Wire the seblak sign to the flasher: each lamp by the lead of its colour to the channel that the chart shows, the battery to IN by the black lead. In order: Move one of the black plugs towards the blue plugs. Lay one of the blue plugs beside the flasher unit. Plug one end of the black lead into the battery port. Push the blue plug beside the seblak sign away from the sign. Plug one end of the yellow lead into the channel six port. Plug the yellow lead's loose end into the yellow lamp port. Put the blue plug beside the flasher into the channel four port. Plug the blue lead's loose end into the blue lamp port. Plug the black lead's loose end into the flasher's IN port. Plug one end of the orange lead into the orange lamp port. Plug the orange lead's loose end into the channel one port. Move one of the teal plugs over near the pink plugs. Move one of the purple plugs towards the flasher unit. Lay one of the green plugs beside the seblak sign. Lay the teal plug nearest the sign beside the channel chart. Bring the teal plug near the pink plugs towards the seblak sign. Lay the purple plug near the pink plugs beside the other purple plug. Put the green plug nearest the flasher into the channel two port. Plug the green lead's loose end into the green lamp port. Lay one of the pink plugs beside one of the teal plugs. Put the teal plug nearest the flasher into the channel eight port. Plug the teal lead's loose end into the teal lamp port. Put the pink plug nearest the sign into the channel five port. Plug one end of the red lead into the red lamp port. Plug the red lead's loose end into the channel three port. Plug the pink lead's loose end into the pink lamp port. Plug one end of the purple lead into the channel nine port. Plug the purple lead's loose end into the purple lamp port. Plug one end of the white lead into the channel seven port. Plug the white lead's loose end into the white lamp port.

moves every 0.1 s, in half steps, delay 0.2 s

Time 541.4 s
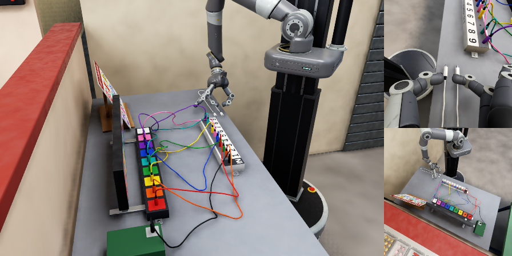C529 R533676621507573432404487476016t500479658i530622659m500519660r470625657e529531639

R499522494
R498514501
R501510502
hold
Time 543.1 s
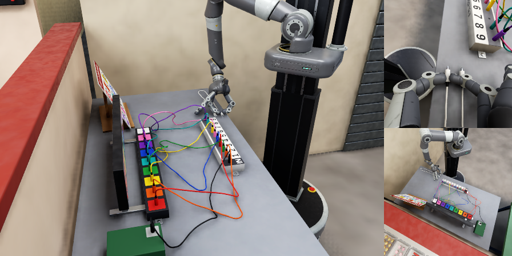C529 R534683618507574433404487476005t500484658i530624657m500512661r470624658e528536639

Rt500520487i500492506m500470478r500492506
Ri500492506r500492506
Ri500492505r500492506
Rt500520486i500492505m500470477
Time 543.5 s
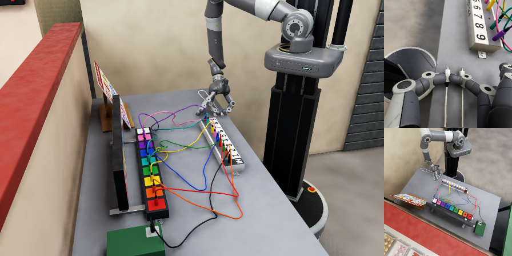C529 R534683618507574433404487476004t500484658i530615665m500512661r470617663e528536640

Ri500492505r500492505
Ri500492505r500492505
Ri500492505r500492505
Ri500491504r500492505
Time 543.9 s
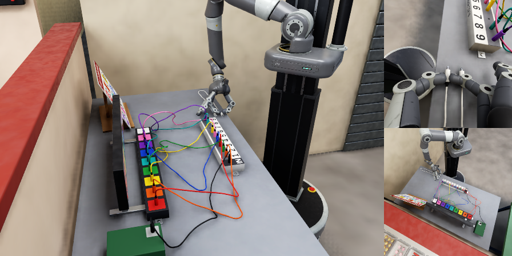C529 R534682618506574433404486476004t500485659i530606671m500512661r470614665e528535640

hold
R502498499
R502490499i500498501r500492505
R502474499r500492505
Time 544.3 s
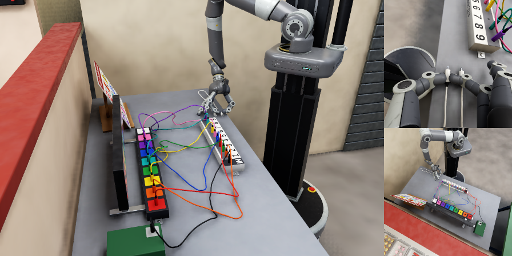C529 R534682618506574433404485476004t500485659i530596675m500512661r470612666e528535640

R499452498r500492505
R499430498r500492505
R500414500r500491504
R497404499502500499500e536416458
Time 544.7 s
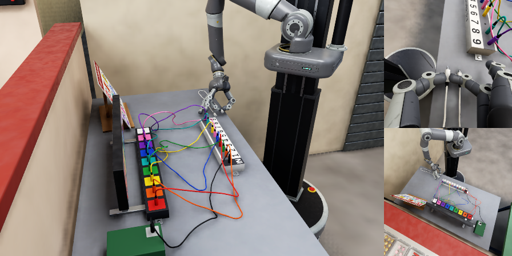C529 R534674618506574434404487476004t500485659i530595676m500512661r470603672e531525636

R491402495509500500500e544408441
R484410488520500504500e553402424
R474424481532498508500
R464438474542496510500
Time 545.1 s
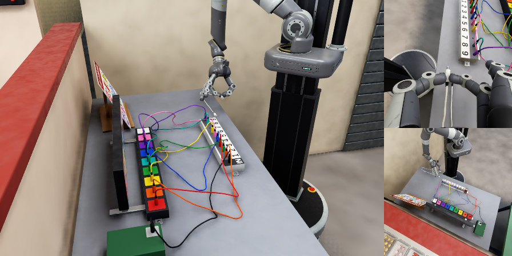C529 R533653618505578438404487475004t500485659i530594676m500512661r470595676e542504623

R456450469546494510500e581420407
R450460467548492509500e581436427
R446470463545492508500e565458434
R443478455541490508500e540478434
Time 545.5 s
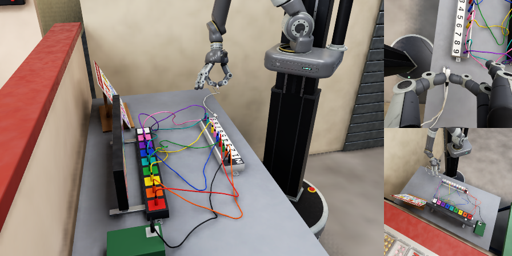C529 R524641613500594466406489469004t500485659i530594676m500512661r470595675e558486603

R441486446536488506500e516494427
R443492436528486503500
R455498424520486504500
R471500415517484508500
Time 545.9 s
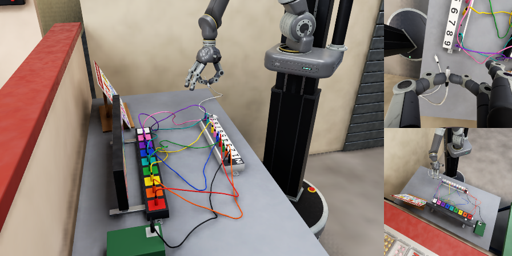C529 R512637603497600494409495459004t500485659i530594676m500512661r470595675e563484588

R489500422516486511500
R502500436516490512500
R508502450517492514500e536502438
R511502460517494514500e537506440
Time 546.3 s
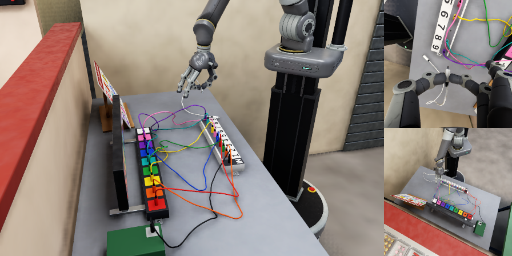C529 R507637586492599506414496449004t500485659i530594676m500512661r470595675e568486572

R512502464519496513500e540512432
R513504466521496513500e543518419
R512508468522496514500e547526413
R510510469522496514500e551536409
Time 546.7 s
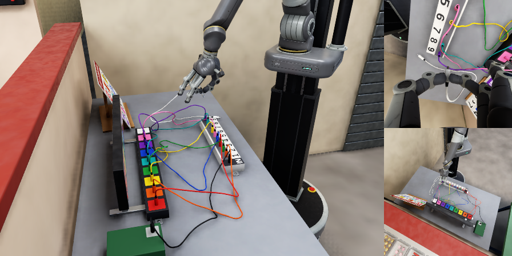C529 R509637577481596519417495445004t500485659i530594676m500512661r470595675e576488557

R512512468524496515500e562550398
R514514467529496516500e569564390
R515522465532498517500e575580388
R516532467533498520500e577600389
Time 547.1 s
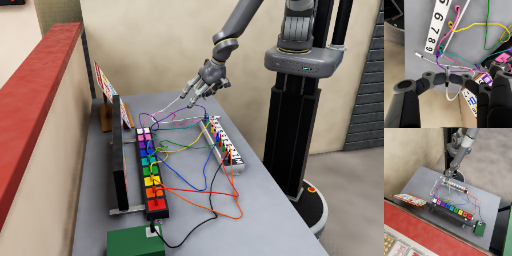C529 R511639571470589535419496442004t500485659i530594676m500512661r470595675e589498536

R513544470532498518500e569612399
R511564475526498515500e548618415
R507578486517498510500e528608435
R503576497e505588456
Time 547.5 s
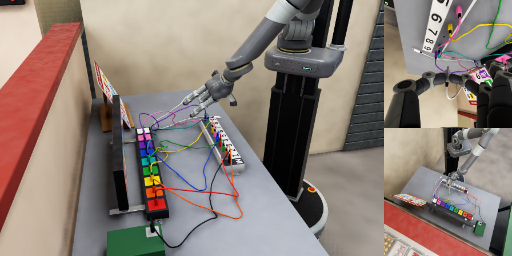C529 R514647564459574554420499440004t500485659i530594676m500512661r470595675e602521515

R503562501
R500542500
R500524500
Rt500521486m500469477r500499501
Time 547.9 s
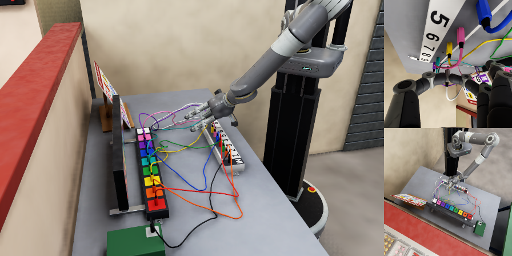C529 R514662563457569558420500440004t500485659i530594676m500512661r470595675e602537507

hold
hold
R500500500
R503504503
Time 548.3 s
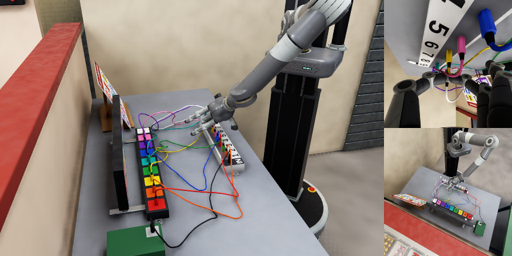C529 R514664563456569557420500440004t500485659i530594676m500512661r470595676e602537507

R508510507504500500500
R510516513506500499500
R510520513504500500500
R509518509504500500500
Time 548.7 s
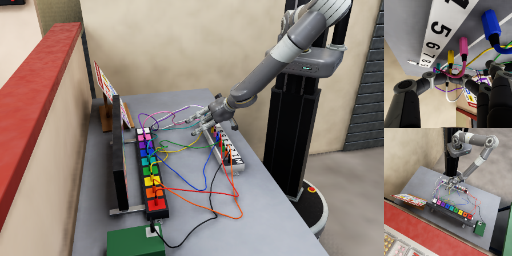C529 R515665564457568559420501440004t500485659i530594676m500512661r470594676e603540506

R504516505
R501514502
R500512500
R500510500
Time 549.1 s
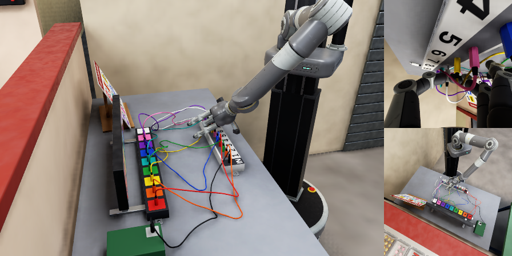C529 R517669566457567561420503440004t500485659i530594676m500512661r470594676e603545505

hold
hold
R499510498
R501518497
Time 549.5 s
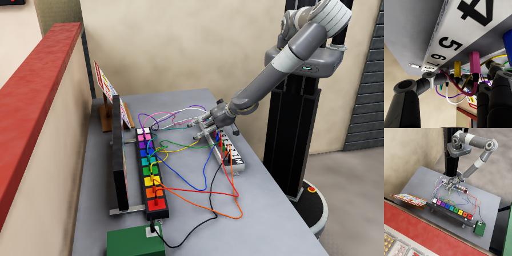C529 R517670566457567561420503440004t500485659i530594676m500512661r470594676e603545505

R501520497
R501522497
R500516500
hold
